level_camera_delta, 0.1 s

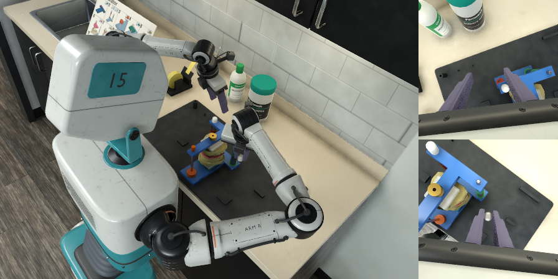R 188 912 795, 11 94 32, 94 0 -33, 18. L 112 871 1015, 29 94 17, 52 0 -86, 72. Base. Camera 1073, 6 73 69, 100 -9 0

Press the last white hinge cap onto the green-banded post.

R497470541500497500482 L506499517501498500507 B500500500
